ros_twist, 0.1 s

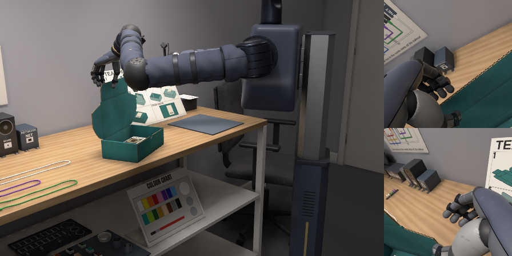R 631 -215 1084, 4 82 -57, 100 -6 -1, 43, tips 15 17 125, 21 75 126, 4 75 126, -13 75 122, -27 77 109. L 644 39 1136, 9 0 -100, -99 15 -9, 29, tips 15 -25 124, 21 -69 125, 4 -69 125, -12 -70 122, -28 -72 109. Base. Camera -120 1450 1418, 28 -92 -28, -96 -29 -1

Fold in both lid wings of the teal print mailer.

right_twist: {linear: {x: 0.000, y: 0.000, z: 0.000}, angular: {x: 0.00, y: 0.00, z: 0.00}}
right_gripper: {position: 0.034}
right_thumb: {thumb_x: 0.000, thumb_y: -0.030, thumb_z: 0.000}
right_index: {index_x: 0.000, index_y: -0.048, index_z: 0.001}
right_middle: {middle_x: 0.000, middle_y: -0.028, middle_z: 0.001}
right_ring: {ring_x: 0.000, ring_y: -0.040, ring_z: 0.001}
right_little: {little_x: 0.007, little_y: -0.014, little_z: -0.001}
left_twist: {linear: {x: 0.000, y: 0.000, z: 0.000}, angular: {x: 0.00, y: 0.00, z: 0.00}}
left_gripper: {position: 0.030}
left_thumb: {thumb_x: 0.000, thumb_y: 0.000, thumb_z: 0.000}
left_index: {index_x: 0.000, index_y: 0.000, index_z: 0.000}
left_middle: {middle_x: 0.000, middle_y: 0.000, middle_z: 0.000}
left_ring: {ring_x: 0.000, ring_y: 0.000, ring_z: 0.000}
left_little: {little_x: 0.000, little_y: 0.000, little_z: 0.000}
cmd_vel: {linear: {x: 0.000, y: 0.000}, angular: {z: 0.00}}
